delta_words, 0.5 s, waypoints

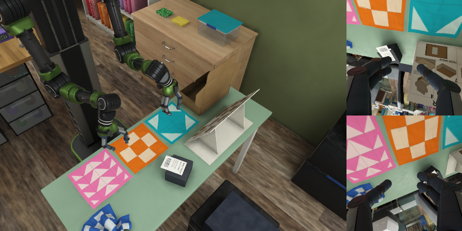R -230 989 649, 33 94 -6, 80 -25 54, 51, tips 0 -35 145, 12 34 146, -12 33 146. L 22 942 826, 15 91 -38, 72 16 68, 50, tips 0 34 146, 12 -33 146, -12 -33 146. Base. Camera 1204, 2 77 64, 100 -2 0

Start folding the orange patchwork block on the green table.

R right 8 down 65 near 3 tipnear 1 ccw 7 tipleft 1 open 1t500500501i500500500m500500500 L left 1 down 68 near 6 tipaway 2 cw 6 tipright 1 open 1t500500499i500500500m500500500 B500500500
